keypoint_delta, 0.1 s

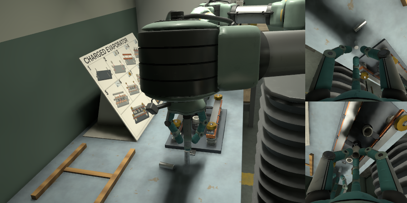R 120 345 777, -5 100 -7, 94 2 -33, 17, tips 0 -18 145, 14 8 145, -14 8 145. L 60 368 593, 0 100 0, -82 0 57, 25, tips 0 21 146, 18 -10 147, -18 -11 146. Base. Camera 1289, -3 39 92, 100 8 0

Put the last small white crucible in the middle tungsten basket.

R500501502515501494485500504t500512494i488493494m513490492 L500500502496501502504501497t500500500i500500500m500500500 B500500500
